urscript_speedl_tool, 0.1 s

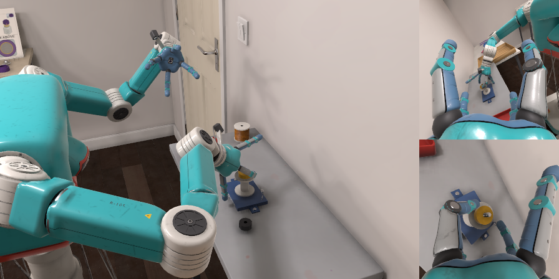R 72 616 885, 58 66 49, 63 2 -78, 46, tips 0 -31 123, 95 0 110, 0 29 123, -96 0 109. L -123 403 1084, 16 7 -99, -94 -30 -17, 126, tips 0 73 123, 73 0 123, 0 -73 123, -73 0 123. Base. Camera 711, -2 51 86, 100 4 0

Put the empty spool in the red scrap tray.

speedl(in_tool([-0.016, 0.002, 0.015, 0.00, 0.05, -0.03]), a=5) # right
rq_move(157) # right
set_thumb([0.000, 0.000, 0.000]) # right
set_index([0.000, 0.000, 0.000]) # right
set_middle([0.000, 0.000, 0.000]) # right
set_ring([0.000, 0.000, 0.000]) # right
speedl(in_tool([0.000, 0.000, 0.000, 0.00, 0.00, 0.00]), a=5) # left
rq_move(0) # left
set_thumb([0.000, 0.000, 0.000]) # left
set_index([0.000, 0.000, 0.000]) # left
set_middle([0.000, 0.000, 0.000]) # left
set_ring([0.000, 0.000, 0.000]) # left
set_base([0.000, 0.000, 0.00])
